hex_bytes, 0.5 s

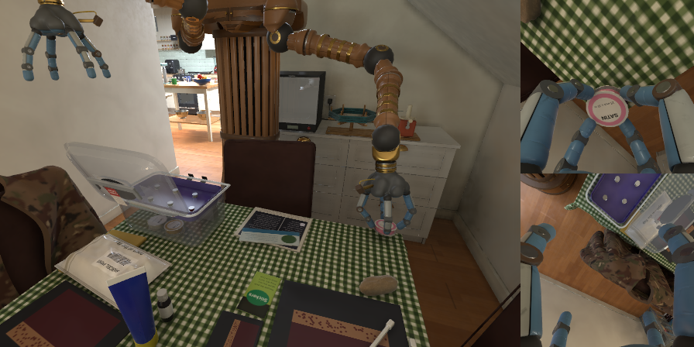R -584 50 850, 3 100 -7, -50 -4 -87, 195, tips 0 -110 179, 109 0 179, 0 109 179, -109 0 179. L 406 513 696, 10 97 -20, -93 16 32, 61, tips 0 40 178, 41 0 178, 0 -41 178, -40 0 178. Camera 572, -1 42 91, 100 1 0

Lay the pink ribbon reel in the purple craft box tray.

7FC7FA7FC80080080000080080080080080080080080080080080080098AAA83798C094193EC2B800800800800800800800800800800800800
